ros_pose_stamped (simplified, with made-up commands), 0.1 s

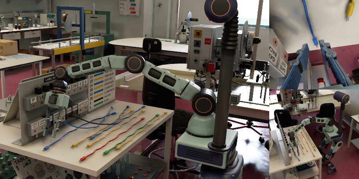R 651 330 69, -7 45 -89, -99 -16 -1, 30. Base. Camera -333 1477 678, 42 -87 -26, -89 -44 3
pose: {position: {x: 0.6508, y: 0.3303, z: 0.0690}, orientation: {x: -0.741, y: 0.630, z: 0.174, w: 0.152}}
gripper: {position: 0.0299}
base: {forward: 0.0000, left: 0.0000, turn_left: 0.000}

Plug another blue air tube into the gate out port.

pose: {position: {x: 0.6502, y: 0.3332, z: 0.0667}, orientation: {x: -0.747, y: 0.623, z: 0.176, w: 0.152}}
